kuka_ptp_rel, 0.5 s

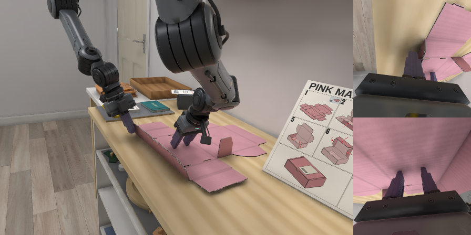R joints 12 14 -48 68 -49 -29 -8, 311 13 20, -8 51 -86, -99 -12 2, 41. L joints -7 44 -75 103 19 -39 -17, 179 140 35, 35 -23 -91, 93 17 32, 0. Torso joints 638. Base. Camera -93 -693 402, 45 83 -34, 89 -46 6

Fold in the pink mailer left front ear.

R: PTP_REL {A1 -0.02, A2 0.04, A3 0.01, A4 0.05, A5 -0.02, A6 -0.01, A7 0.02}
R: GRIP(40.4)
L: PTP_REL {A1 7.74, A2 -3.44, A3 11.17, A4 -3.43, A5 -33.44, A6 -4.29, A7 17.44}
L: GRIP(0.1)
